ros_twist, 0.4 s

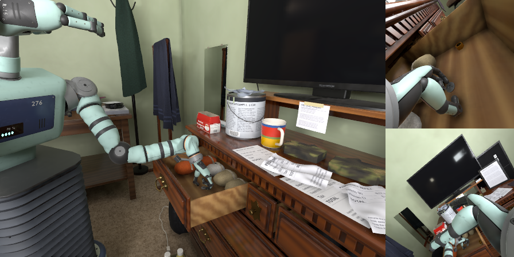R 505 -78 562, -32 94 -10, 95 32 2, 81, tips 13 -10 103, 18 89 104, 3 90 105. L 635 326 -2, -4 -11 -99, -96 29 1, 21, tips 14 -16 91, 14 -63 91, 5 -36 62. Camera 848 -377 486, -33 90 -29, 94 34 -1

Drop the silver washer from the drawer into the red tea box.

right_twist: {linear: {x: 0.000, y: 0.000, z: 0.000}, angular: {x: 0.00, y: 0.00, z: 0.00}}
right_gripper: {position: 0.081}
right_thumb: {thumb_x: 0.000, thumb_y: 0.000, thumb_z: 0.000}
right_index: {index_x: 0.000, index_y: 0.000, index_z: 0.000}
right_middle: {middle_x: 0.000, middle_y: 0.000, middle_z: 0.000}
left_twist: {linear: {x: 0.002, y: 0.001, z: -0.002}, angular: {x: 0.00, y: 0.00, z: 0.09}}
left_gripper: {position: 0.016}
left_thumb: {thumb_x: 0.000, thumb_y: -0.012, thumb_z: -0.001}
left_index: {index_x: 0.000, index_y: 0.009, index_z: -0.001}
left_middle: {middle_x: 0.000, middle_y: 0.000, middle_z: 0.000}
